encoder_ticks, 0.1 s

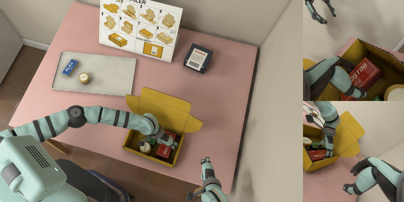R joints 8 55 38 114 112 -105 18, 427 -451 963, 15 7 -99, 90 40 16, 35, tips 13 16 104, 17 63 105, 3 63 105. L joints 95 -6 -82 44 109 -49 -6, 477 -263 817, 0 0 -100, -15 99 0, 62, tips 13 -2 104, 18 -76 106, 3 -76 105. Torso joints 196. Base. Camera 186 -351 2080, 33 19 -93, 49 -87 0
2136,2671,2486,3348,3317,852,2249,35,13,16,104,17,63,105,3,63,105,3127,1979,1120,2544,3291,1495,1980,62,13,-2,104,18,-76,106,3,-76,105,196,0,0,2048

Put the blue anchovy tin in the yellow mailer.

2136,2669,2485,3348,3316,852,2248,35,13,15,105,17,63,106,3,63,105,3175,2013,1107,2596,3324,1485,2020,61,12,-2,104,18,-75,106,3,-76,105,197,0,0,2048
